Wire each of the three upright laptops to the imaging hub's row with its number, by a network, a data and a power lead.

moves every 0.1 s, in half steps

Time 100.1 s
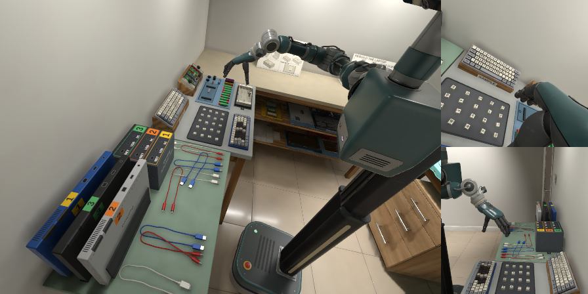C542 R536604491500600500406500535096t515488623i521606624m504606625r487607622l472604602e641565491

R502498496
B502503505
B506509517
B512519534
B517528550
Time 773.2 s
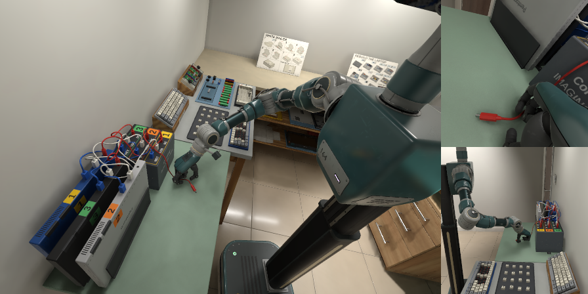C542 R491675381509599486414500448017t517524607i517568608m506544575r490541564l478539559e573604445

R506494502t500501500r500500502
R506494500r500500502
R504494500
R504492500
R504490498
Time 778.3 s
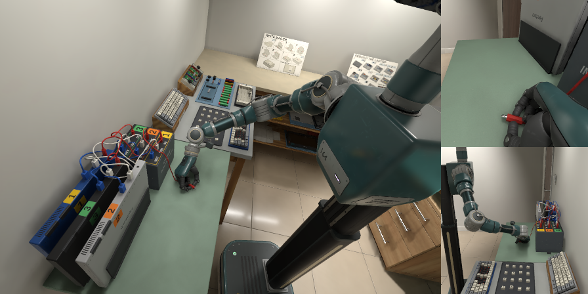C542 R498678376537585462432497427001t519534605i519556607m506543572r490540563l479539557e567610438

Ri501493497m500500497r500500497l501501498
Rm500500497l501501498
Rm500500497r500500497l500500498
Rl500500498
Rt499504499i500496498m500499500r499500500l501500500
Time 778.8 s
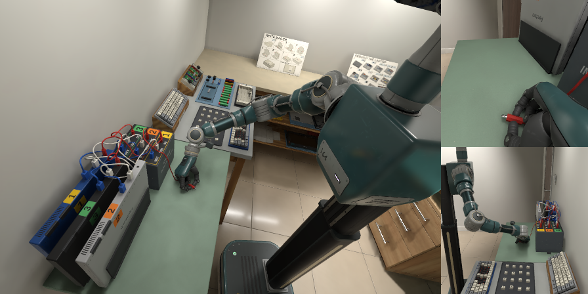C542 R498678376537585462432497427000t518534606i519556608m506543568r490540560l479540554e567610438

Rt499499500i499502499m500500504r500500503l500500503
Rt499496501i499507500m500500506r500499504
Rt499496501i499507500r500499503
Rt499496501i499506500r500500502l500500502
Rt499496501m500500501r500500502
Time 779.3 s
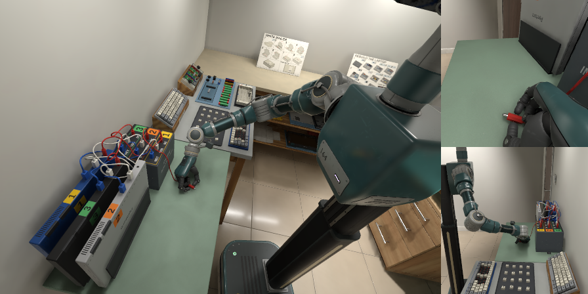C542 R498678376537585462432497427007t518532605i518564607m506543574r490540564l478540558e567610438

R502500500t499496502r500501503l500500502
R500500500t499498501
R498500502t500504499i501496498m500500499r500501499l501500500
R498502502t500508497i501492497m500500497r500500497l501500497
R498500502t500509497i501491497m500500497r500500497
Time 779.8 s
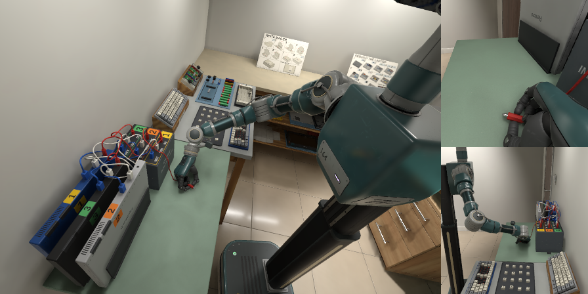C542 R497678376537585462432497427003t518534605i518561606m507543573r490540565l479540558e567610438

Rt499496502i499502502m500500502r500500501l500499501
Ri499505503m500500502r500500503l500500502
Rt499493503i499505503m500500502l500500502
Rt499495502i500502501m500501501r500500502l500500501
Rt499495502
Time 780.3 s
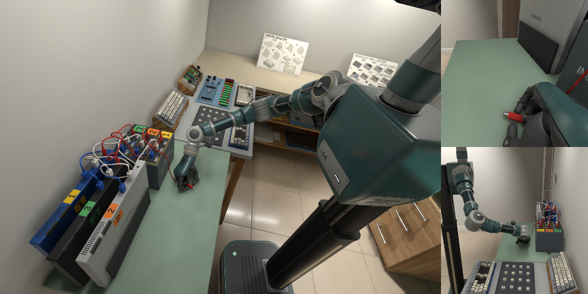C542 R497678376537585462432497427008t518531606i518564609m507543574r490540567l479539559e566610438

Rt499496501i500499499
Rr499500500
hold
R504502498502500504500t499498501
R504500498509500509500
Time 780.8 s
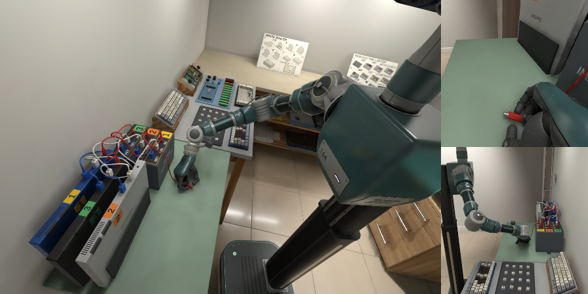C542 R497678376536586463432497427010t518529606i518564608m507544574r489540567l479539559e567610438

R504500498513500513500t499499501r501500499
R502500500511500513500
R500500500509502509500t499500500
R496500500
R494500500
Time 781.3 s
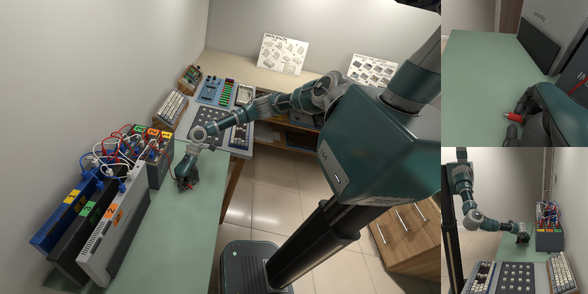C542 R496678377529591470431498428010t518529606i518564608m507544574r490540566l479539559e568608440

R494500500
R498502500t499500500r499500500
Rt499501500
Rt498501500r499501500
Rr500501500
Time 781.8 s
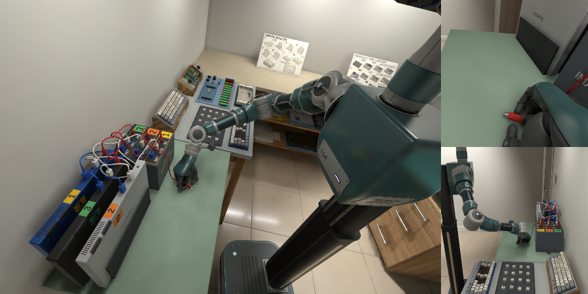C542 R495678377529591470431498428009t518530606i518564608m507544574r489540566l479539559e568608440

hold
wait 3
Rt498501500
hold
hold
Rt499500500
